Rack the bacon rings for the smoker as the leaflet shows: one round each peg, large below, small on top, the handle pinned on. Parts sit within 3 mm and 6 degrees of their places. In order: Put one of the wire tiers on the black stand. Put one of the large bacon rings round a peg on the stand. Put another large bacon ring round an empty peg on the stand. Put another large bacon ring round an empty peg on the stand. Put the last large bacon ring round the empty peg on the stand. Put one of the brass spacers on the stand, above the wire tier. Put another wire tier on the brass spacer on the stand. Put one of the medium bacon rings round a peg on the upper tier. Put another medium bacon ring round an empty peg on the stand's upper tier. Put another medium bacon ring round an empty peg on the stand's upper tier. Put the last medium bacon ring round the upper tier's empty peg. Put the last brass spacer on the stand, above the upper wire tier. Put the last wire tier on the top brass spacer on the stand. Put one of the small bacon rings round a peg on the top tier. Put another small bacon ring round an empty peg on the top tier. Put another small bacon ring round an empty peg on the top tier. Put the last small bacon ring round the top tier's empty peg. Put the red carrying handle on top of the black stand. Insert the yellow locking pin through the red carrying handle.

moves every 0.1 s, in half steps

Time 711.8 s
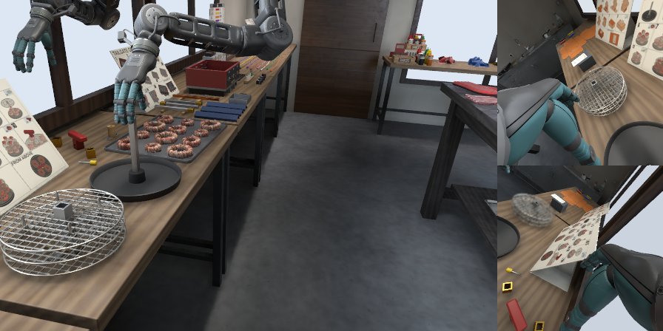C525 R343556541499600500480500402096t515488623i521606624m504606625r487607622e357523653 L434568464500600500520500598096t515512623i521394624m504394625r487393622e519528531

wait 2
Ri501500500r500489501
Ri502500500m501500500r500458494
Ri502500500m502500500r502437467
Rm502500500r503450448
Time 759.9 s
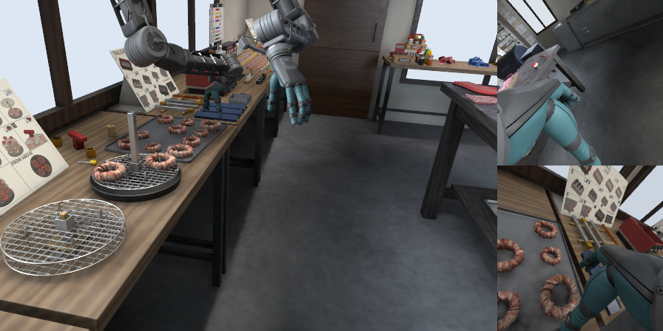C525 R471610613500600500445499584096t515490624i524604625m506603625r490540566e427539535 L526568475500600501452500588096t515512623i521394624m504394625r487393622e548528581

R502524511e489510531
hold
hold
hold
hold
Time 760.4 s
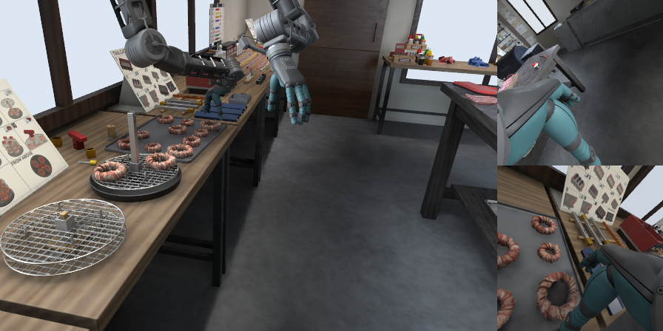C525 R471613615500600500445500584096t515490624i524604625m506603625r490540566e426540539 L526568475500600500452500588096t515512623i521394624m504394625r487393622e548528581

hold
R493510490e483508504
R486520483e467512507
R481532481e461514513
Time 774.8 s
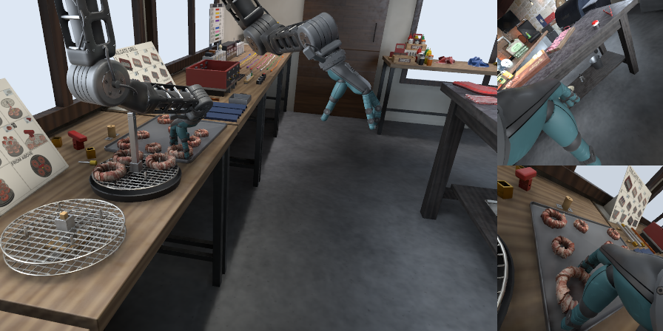C525 R449623538500600500446500584089t515495625i524599627m506600625r490540566e422546448 L565568465500600500407500537096t515512623i521394624m504394625r487393622e515528562

Rt500509500m500488500
Rt500501500i500505499m501500500
Rt500507501i500502501m500499500r500500498
Rt500513501i500499501m500496499r500500497
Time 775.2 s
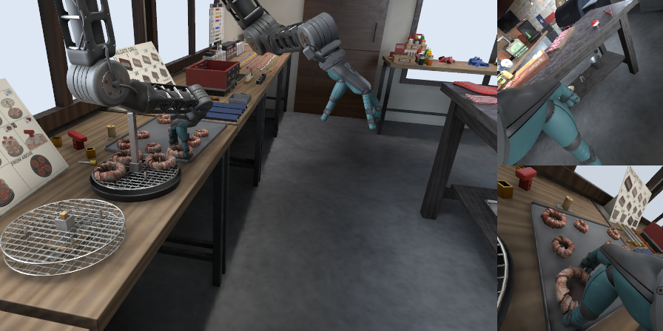C525 R449623538500600500446500584081t515500624i524597626m507594625r490540566e422546448 L565568465500600500407500537096t515512623i521394624m504394625r487393622e515528562

Rt500514501i499495501m499493499r500500497
R500496500t500513501i499494501m500490500r500500497
R500474500m500489500r500500497
R501450497500498500500t500512500r500500497
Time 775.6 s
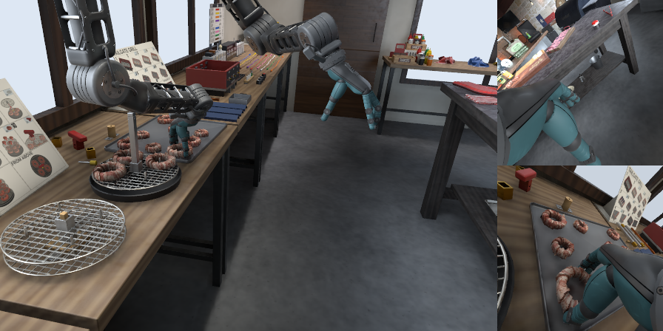C525 R449622538500600500446500584076t515503625i523595626m506593625r490540562e422546447 L565568465500600500407500537096t515512623i521394624m504394625r487393622e515528562

R506430484500490500500t500513500i500496500m500491499r500500497e498500478
R512426464500482500500r500501497
R521444444500474500500
R525468429499466498500
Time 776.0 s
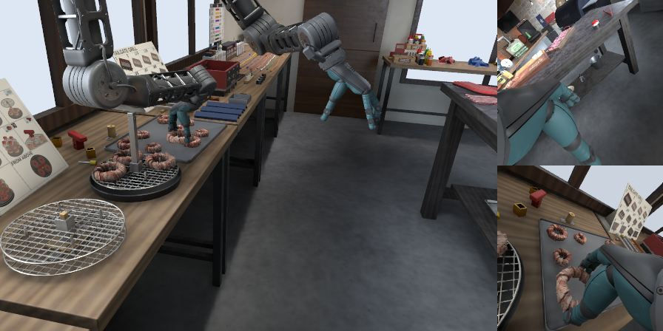C525 R451607532500600500437500577075t515503625i523594626m506592625r490541558e424546441 L565568465500600500407500537096t515512623i521394624m504394625r487393622e515528562

R528480425500462500500r500501498
R526482423498462501500
R529482424498462501500
R526482423500462500500t499512500r500502499
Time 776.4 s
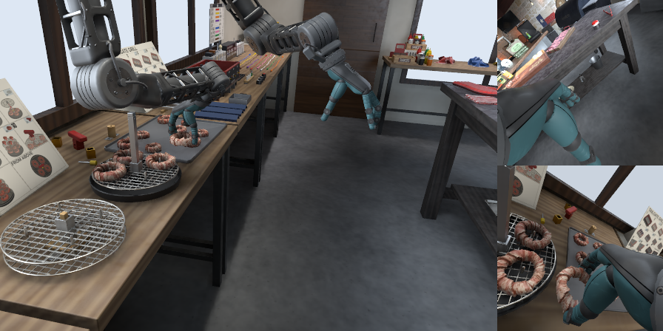C525 R457603516500600500418500558075t515503625i523594626m506592625r490542556e432544432 L565568465500600500407500537096t515512623i521394624m504394625r487393622e515528562

R528482425500464500500
R526482423498464501500
R529482424498462501500
R526480423499462498500
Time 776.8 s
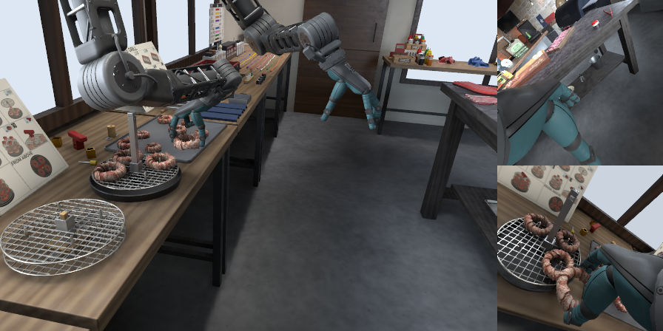C525 R463599500500600500406500534075t515503625i523594626m506592625r490544555e439540423 L565568465500600500407500537096t515512623i521394624m504394625r487393622e515528562

R526482426499462498500
R521484426498464501500e533472459
R512486435498464501500e538466456
R497490440500462500500e537464454
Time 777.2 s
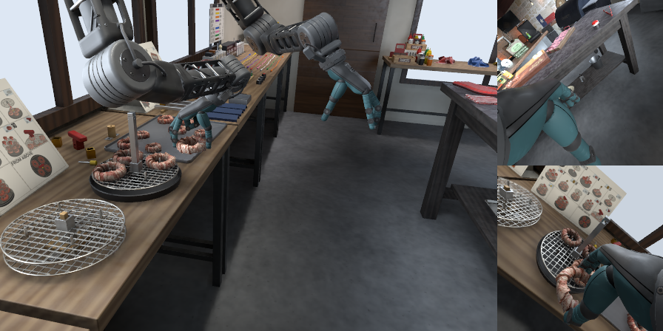C525 R467595485500600500400500508075t515503625i523594626m506592625r490544555e445534414 L565568465500600500407500537096t515512623i521394624m504394625r487393622e515528562

R477498450500462500500e529468460
R462504460500464500500e515476469
R445510471498464501500e515478476
R432514480498462501500e510484482
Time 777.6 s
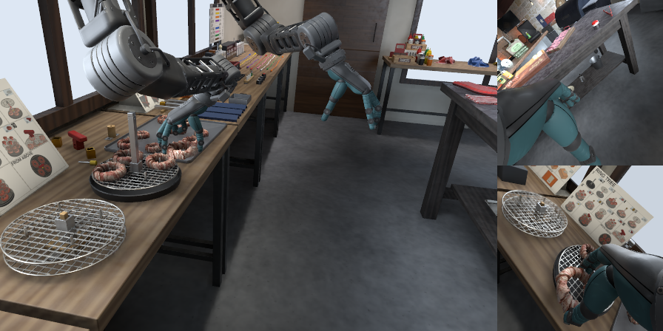C525 R460596477500600500402501481075t515503625i523594626m506592625r490544555e450529407 L565568465500600500407500537096t515512623i521394624m504394625r487393622e515528562

R424516482500462500500e498494489
R422516486500464500500
R422516486500464500500
R427518487500466500500
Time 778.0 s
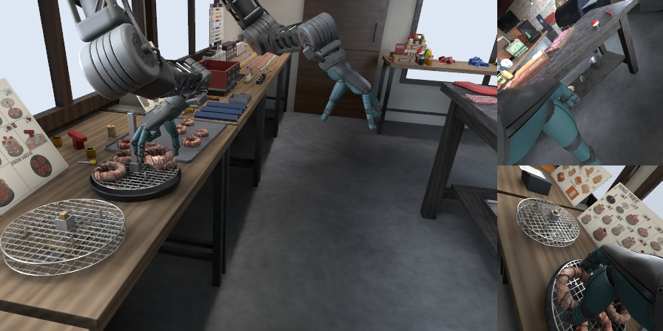C525 R445599473501600500410501456075t515503625i523594626m506592625r490544555e448528405 L565568465500600500407500537096t515512623i521394624m504394625r487393622e515528562

R446526490500476500500
R468532495498486501500
R487522499
R498508501
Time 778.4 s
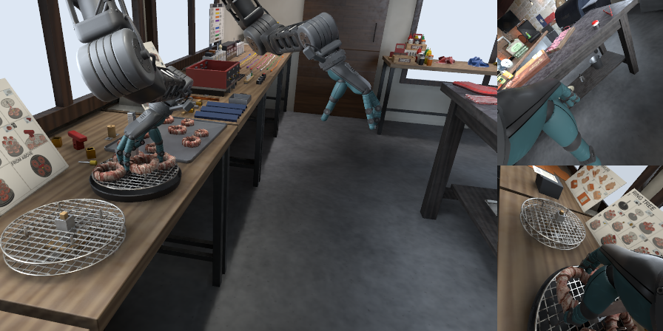C525 R436604472500600500416500445075t515503625i523594626m506592625r490544555e446530406 L565568465500600500407500537096t515512623i521394624m504394625r487393622e515528562

hold
hold
R503518501
R503534501
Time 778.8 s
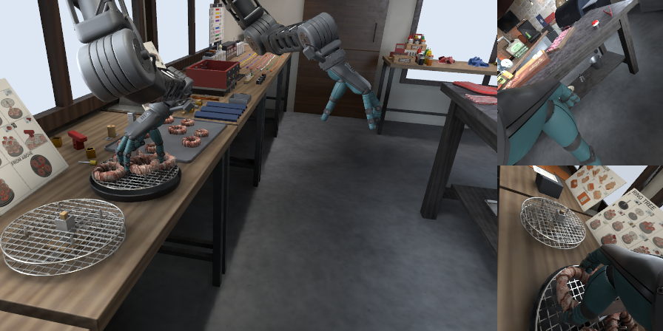C525 R437606472500600500416500445075t515503625i523594626m506592625r490544555e447530407 L565568465500600500407500537096t515512623i521394624m504394625r487393622e515528562

R502540499
R500534500
R500520500
hold
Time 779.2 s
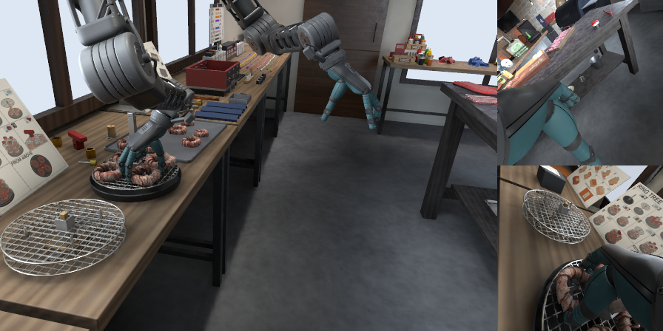C525 R437613472500600499416500445075t515503625i523594626m506592625r490544555e446531409 L565568465500600500407500537096t515512623i521394624m504394625r487393622e515528562

R500500500
hold
Rt500509500i501498500m500494500
R500502500t500503500i500499500m500498500
Rt500499500i500501500m500501500
